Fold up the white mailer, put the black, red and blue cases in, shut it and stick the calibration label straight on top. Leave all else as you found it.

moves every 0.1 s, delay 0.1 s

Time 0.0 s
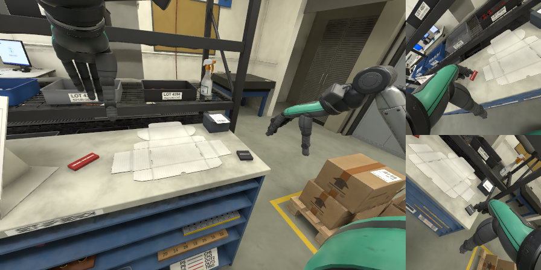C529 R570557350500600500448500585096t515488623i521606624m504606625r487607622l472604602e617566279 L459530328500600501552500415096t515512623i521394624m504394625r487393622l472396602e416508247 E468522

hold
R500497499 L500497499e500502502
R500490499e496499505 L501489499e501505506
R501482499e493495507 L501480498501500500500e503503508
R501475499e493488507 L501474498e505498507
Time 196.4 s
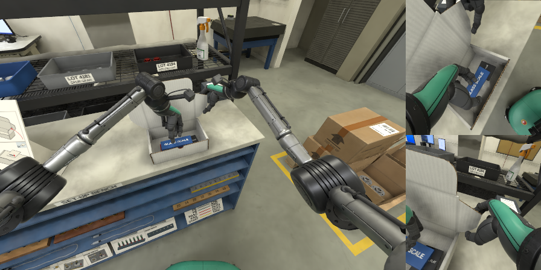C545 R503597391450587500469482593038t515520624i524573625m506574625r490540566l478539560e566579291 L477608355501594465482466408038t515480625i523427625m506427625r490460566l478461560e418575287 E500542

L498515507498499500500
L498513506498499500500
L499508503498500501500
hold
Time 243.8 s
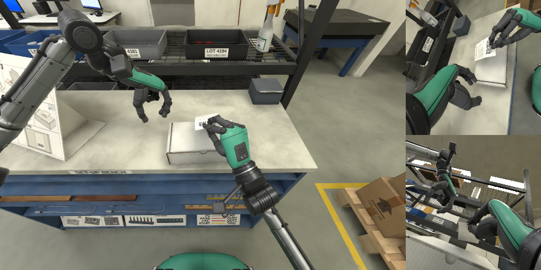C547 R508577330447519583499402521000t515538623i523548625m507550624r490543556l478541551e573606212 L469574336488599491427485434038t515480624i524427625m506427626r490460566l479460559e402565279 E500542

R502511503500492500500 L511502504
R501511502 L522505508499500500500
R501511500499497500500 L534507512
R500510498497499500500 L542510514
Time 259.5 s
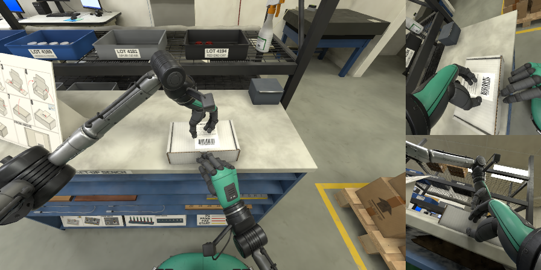C547 R503604315448530580500406535019t515530624i523563626m507564625r490540566l479539560e568601196 L502591336488599490426484435038t515480624i524427625m506427625r490460566l479460559e423573288 E500542

L500510500
L500507499
Li500499500m500499500
L499506499i500498501m500498501
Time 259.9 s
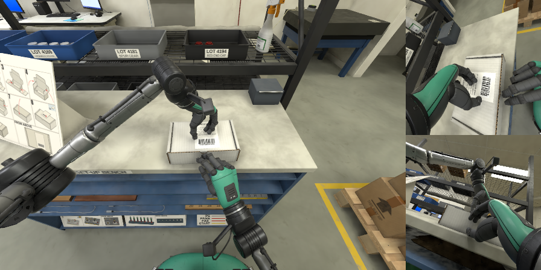C547 R503604316448530580500406535019t515530624i523563626m507564625r490540566l479539560e568601197 L502593337489599491426486434037t515480624i524428625m506428625r490460566l479460559e422574288 E500542

hold
Li500497501m500497501
L499505497
L499505494i501496501m500497501
L500505491m500497501
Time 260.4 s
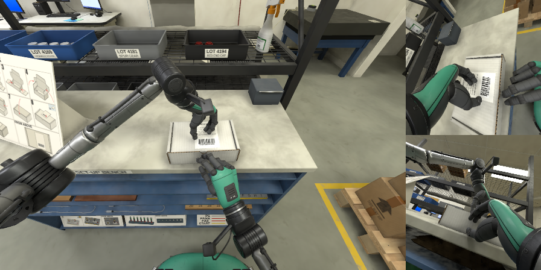C547 R503604316448530580500406535019t515530624i523563626m507564625r490540566l479539560e568601197 L502593337489599491426486434038t515480624i523428625m506427625r490460566l479460559e422574287 E500542

L500505489
L501504488i501498500
L500504488m501499500
L500504489i501499500
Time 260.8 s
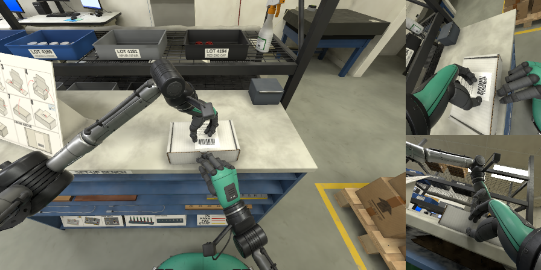C547 R503604316448530580500406535019t515530624i523563626m507564625r490540566l479539560e568601196 L502593334489599492426486434040t515480624i523426626m506426625r490460566l479460559e421575286 E500542

L500504490499500500500i501500500
L500504489
L500503489i501501500m500500501
L501503489m500501501
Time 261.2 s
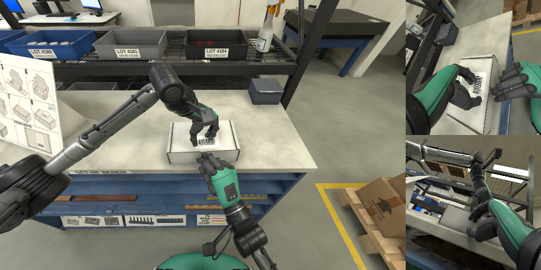C547 R503604316448530580500406535019t515530624i523563626m507564625r490540566l479539560e568601196 L503593330490599492426487434040t515480624i524425625m507425625r490460566l479460559e420576285 E500542

L501503489
L501503489i500501500
L500503489
L500504491i499501500
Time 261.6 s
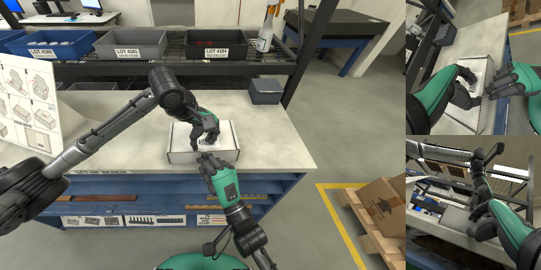C547 R503604316448530580500406535019t515530624i523563626m507564625r490540566l479539560e568601196 L503594326489599492426486434038t515480624i525426625m506427625r490460566l479460559e419577284 E500542

hold
hold
Lm500498500
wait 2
R500499492 L499495499m500498501
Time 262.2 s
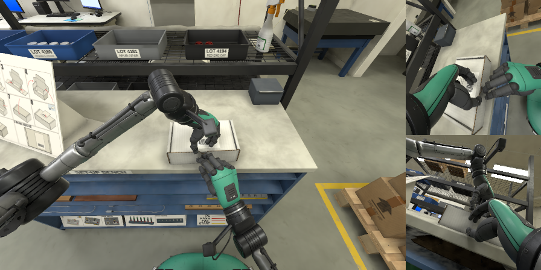C547 R503604316448530580500406535019t515530624i523563626m507564625r490540566l479539560e568601196 L503594324490599492426487434038t515480624i523427625m506427625r490460566l479460559e419577284 E500542

R501497483 L499486499i500500501
R501497478 L500479499
R501497479 L500479499m500501500
R501498487 L500486499i500500499
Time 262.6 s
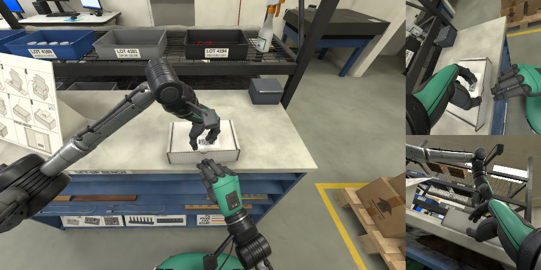C547 R503603309448530580500406535019t515530624i523563626m507564625r490540566l479539560e569598192 L503588324489599491426486434039t515480624i523427626m506425626r490460566l479460559e420576285 E500542

R500499495 L500494500m500501499
hold
R500500500
hold
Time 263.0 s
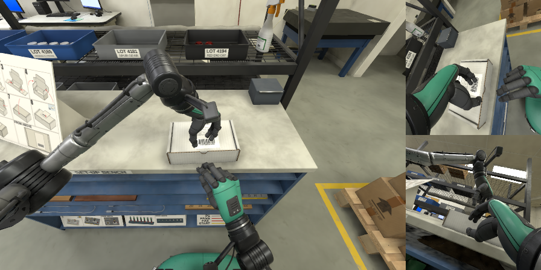C547 R504603307448530580500406535019t515530624i523563626m507564625r490540566l479539560e570597189 L503586324489599491426485434039t515480624i523427625m506427625r490460566l479460559e421574286 E500542

R506497499t500495500i500506500m500505500 L494496498t500506500i500494500m500494500
R515492499t500489500i500511500m500511500 L483490495t500511500i500488500m500488500
R527485499t500485500i500516500m500515500 L469482491t500516500i500484500m500484500
R536479498t500483500i500517500m500517500 L459476487t500517500i500483500m500483500
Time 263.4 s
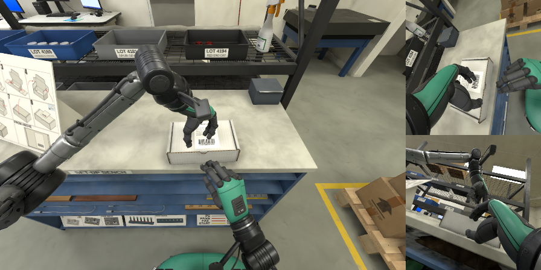C547 R506602307448530580500406535029t515525625i523569626m507569625r490540566l479539560e572596188 L500584323489599491426486434050t515485625i523421625m506420625r490460566l479460559e418574286 E500542

R543476497t500482500i500517500m500517500 L452472485t500518500i500483500m500483500
R546475497t500482500i500517500m500517500 L450471485t500516498i500487500m500484500
R546475498t500482500i500517500m500517500 L454473486m500490500e465482481
R545474498t500485498m500515500 L462477488i500496499e466477482
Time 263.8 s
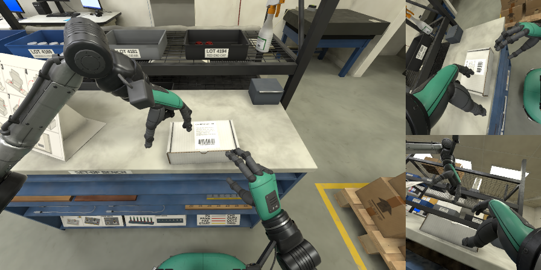C547 R525592305447530579499406535079t515500625i523595626m507594626r490540566l479539560e584589185 L480572317490599491426486434096t515509624i524397625m506396625r490460566l479460559e405570279 E500542

R541477498i500508498 L474484492e476481486
R534482499 L487492496e489490493
R523488500
R511494500
